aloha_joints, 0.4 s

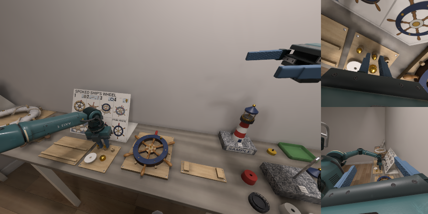R joints 49 46 13 108 -54 86 -26, 373 -246 486, 19 98 -7, 97 -18 13, 110. L joints 83 47 -98 79 -92 76 33, 530 300 35, 0 0 -100, 1 -100 0, 24. Torso joints 378. Base. Camera 119 -2 522, 86 -2 -51, -2 -100 0
[1.450, 0.815, -1.712, 1.376, -1.604, 1.329, 0.576, 0.22, 0.851, 0.809, 0.234, 1.885, -0.946, 1.502, -0.447, 1.00, 0.378, 0.000, 0.000, 0.000]

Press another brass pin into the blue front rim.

[1.449, 0.815, -1.712, 1.375, -1.605, 1.328, 0.576, 0.00, 0.851, 0.809, 0.234, 1.885, -0.946, 1.502, -0.447, 1.00, 0.378, 0.000, 0.000, 0.000]
